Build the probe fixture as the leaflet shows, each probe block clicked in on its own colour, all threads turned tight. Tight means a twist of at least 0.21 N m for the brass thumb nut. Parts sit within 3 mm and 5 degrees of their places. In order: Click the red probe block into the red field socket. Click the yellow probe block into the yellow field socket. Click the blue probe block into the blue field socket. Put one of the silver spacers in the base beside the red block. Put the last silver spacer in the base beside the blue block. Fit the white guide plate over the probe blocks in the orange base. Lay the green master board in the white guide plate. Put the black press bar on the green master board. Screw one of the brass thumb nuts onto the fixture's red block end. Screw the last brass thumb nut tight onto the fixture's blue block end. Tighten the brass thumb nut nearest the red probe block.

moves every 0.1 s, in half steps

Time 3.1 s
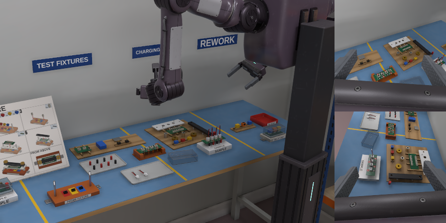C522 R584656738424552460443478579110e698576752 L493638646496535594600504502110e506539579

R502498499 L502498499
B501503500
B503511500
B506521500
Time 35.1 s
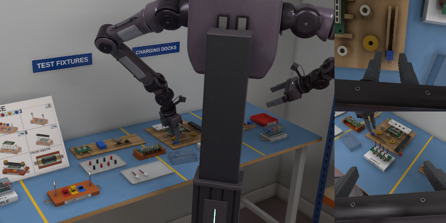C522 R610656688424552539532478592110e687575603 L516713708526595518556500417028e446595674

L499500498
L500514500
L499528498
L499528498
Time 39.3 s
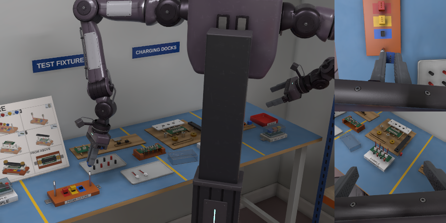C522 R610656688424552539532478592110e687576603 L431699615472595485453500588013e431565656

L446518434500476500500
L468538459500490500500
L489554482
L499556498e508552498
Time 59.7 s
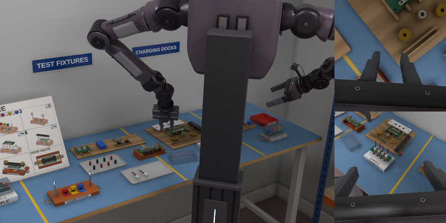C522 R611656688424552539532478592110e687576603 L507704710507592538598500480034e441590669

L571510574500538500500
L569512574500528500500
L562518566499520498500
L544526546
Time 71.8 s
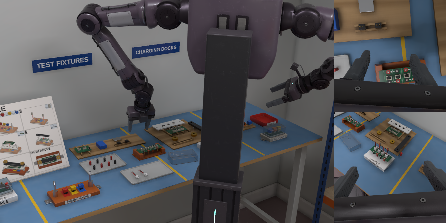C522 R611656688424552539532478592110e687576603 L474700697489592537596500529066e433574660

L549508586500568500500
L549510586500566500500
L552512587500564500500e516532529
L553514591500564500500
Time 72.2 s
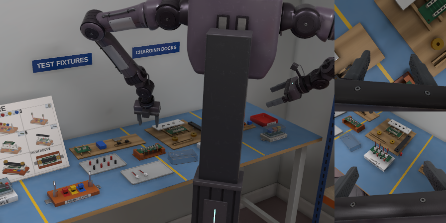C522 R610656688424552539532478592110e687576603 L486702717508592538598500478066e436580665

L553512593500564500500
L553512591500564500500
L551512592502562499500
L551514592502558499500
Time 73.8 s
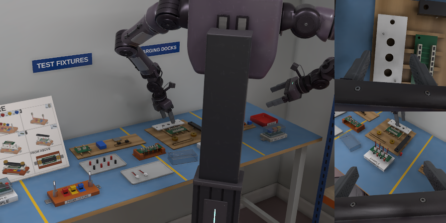C522 R611656688424552539532478592110e687575603 L507714758532592522557500418066e462602689

L498498501500502500500
L499498498
hold
hold
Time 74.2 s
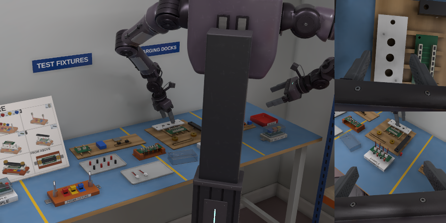C522 R611656688424552539532478592110e687575603 L507714758532592522556500417066e462602689

L501516498
L501532496
L501532496
L499522496
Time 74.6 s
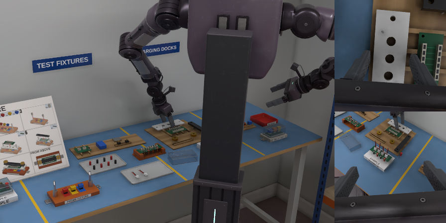C522 R611656688424552539532478592110e687575603 L508720758532592522556500417066e466604689

L499510498
L499502498
hold
hold
L499498498500500500480
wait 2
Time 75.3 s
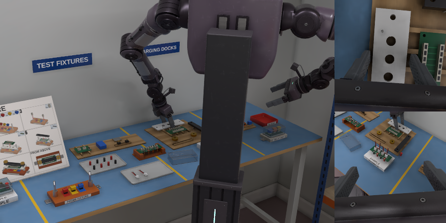C522 R611656688424552539532478592110e687575603 L508721757532592522556500417065e467605690

hold
hold
hold
L499488498
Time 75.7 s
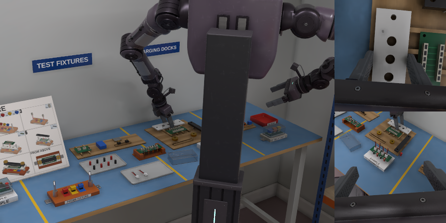C522 R611656688424552539532478592110e687575603 L508721757532592522556500417055e467605690

L499468498
L497442497500492500500
L493420490500480500500
L482420472500464500500
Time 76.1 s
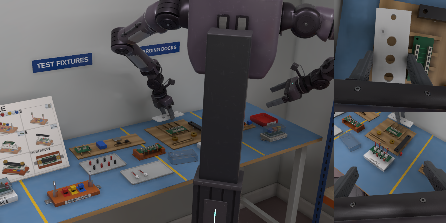C522 R611656688424552539532478592110e687575603 L506707756529592525565500424055e458599687

L465438448500446500500
L452458426500438500500
L447476413502442499500
L445488407501446498500
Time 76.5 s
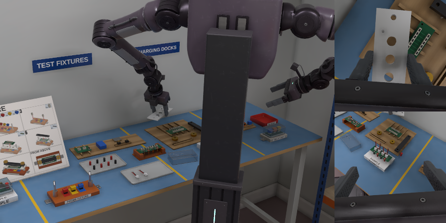C522 R610656688424552539532478592110e687575603 L495699740515592536592501460055e443590674

L444496406499448498500
L442500406500448500500
L442502404500446500500
L442502404500444500500
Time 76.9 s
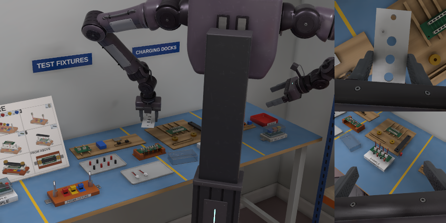C522 R610656688424552539532478592110e687575603 L483699719500592539600500500055e436580665

L442500404500444500500
L443502400500442500500
L443502402500442500500
L441500402500444500500
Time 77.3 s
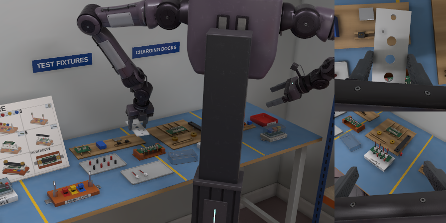C522 R610656688424552539532478592110e687576603 L470699697483592535590500544055e433574660

L441500402500444500500
L443500402500444500500
L443502400498442501500
L445500399498442501500
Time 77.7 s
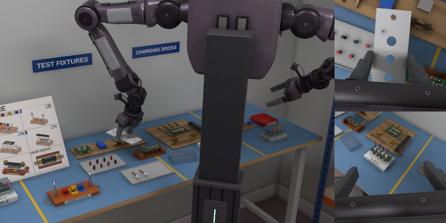C522 R610656688424552539532478592110e687576603 L457700675470592524563500578055e432569659

L445500399500442500500
L445500399500442500500
L444500397500444500500
L446500397500444500500
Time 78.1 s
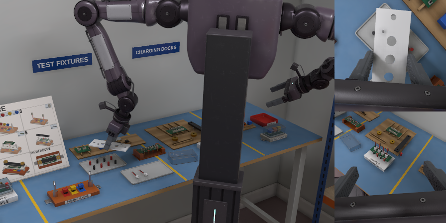C522 R610656688424552539532478592110e687576603 L445700653463592509523500597055e432566658

L447500399500442500500
L447500399500442500500
L448500398500442500500
L448500398500444500500
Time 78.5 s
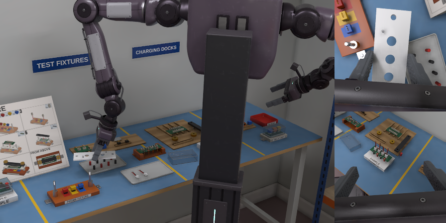C522 R610656688424552539532478592110e687576603 L433700631462592493479499598055e431565657

L448500398498446501500
L451500400500452500500
L452500401500462500500
L458504416500476500500
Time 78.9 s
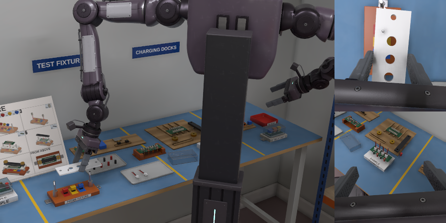C522 R610656688424552539532478592110e687576603 L421701609467592480449500586055e431567656

L469514440500490500500
L482514466
L494506485
hold
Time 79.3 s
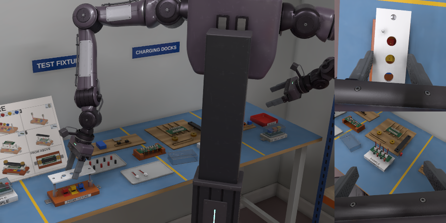C522 R610656688424552539532478592110e687576603 L418703603467592480447500585055e431572654

hold
hold
hold
L502502499
L502506499
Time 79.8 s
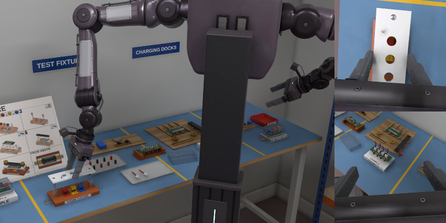C522 R610656688424552539532478592110e687576603 L418703603467592480447500585055e431572654

L500510500
L501510502
L502510501
L502510499
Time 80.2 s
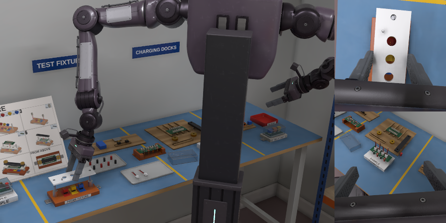C522 R610656688424552539532478592110e687576603 L418705603467592479447500585055e432574653

L501510498
L501510498
L499510498
L499510498
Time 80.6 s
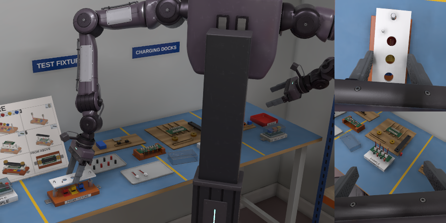C522 R610656688424552539532478592110e687576603 L418708603467592480447500585055e432576652

L502510499
L502508499
hold
hold
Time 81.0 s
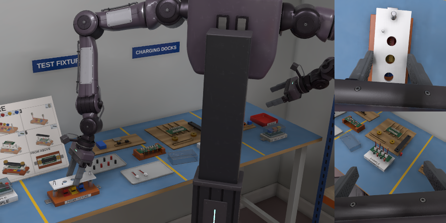C522 R610656688424552539532478592110e687576603 L418710603467592479447500585055e432577652

hold
L501514498e504518501
L501526498e506528500
L500524500
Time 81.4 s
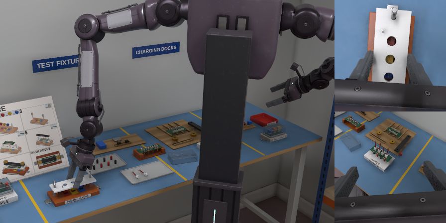C522 R610656688424552539532478592110e687576603 L418713603467592480447500585055e433581652

L499516498500500500510
L499508498500500500509
hold
hold
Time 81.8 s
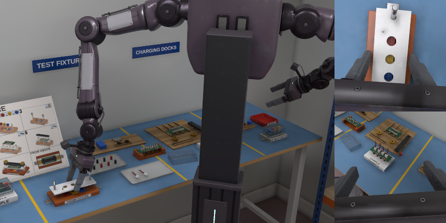C522 R610656688424552539532478592110e687576603 L418715603467592480447500585064e433582652

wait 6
L501500498
hold
hold
hold
L501478498
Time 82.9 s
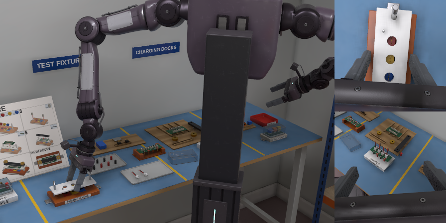C522 R610656688424552539532478592110e687576603 L418715603467592479447500585064e433583651

L502454499500500500482
L506432507
L516424520502502499500
L534446548500514500500
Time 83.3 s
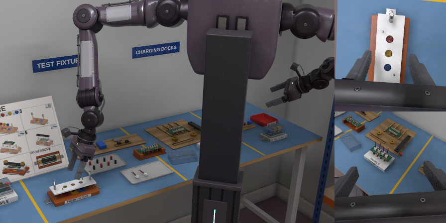C522 R610656688424552539532478592110e687576603 L420702605467592480447500585055e431570655

L550478575500526500500
L558494590500540500500
L559498591500554500500
L560500593502562499500
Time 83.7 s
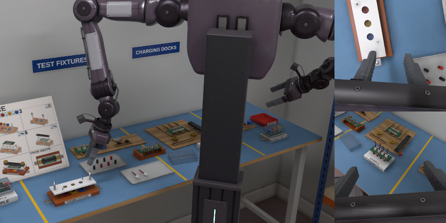C522 R610656688424552539532478592110e687576603 L432699624463592490475500597046e431565657

L559502591502564499500
L561502591500564500500
L561500591500566500500
L561500593500564500500
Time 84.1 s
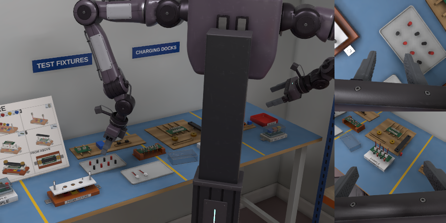C522 R610656688424552539532478592110e687576603 L446699645463592509524500597046e432567657

L563500592500562500500
L562500588500558500500
L562500588502552499500
L565500590502552499500
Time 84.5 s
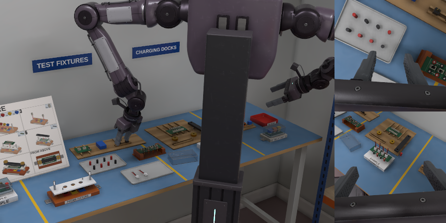C522 R610656688424552539532478592110e687576603 L460699666470592524563500577046e432570658

L564502588500556500500
L564502588499562498500
L561504585499568498500
L557504576500568500500
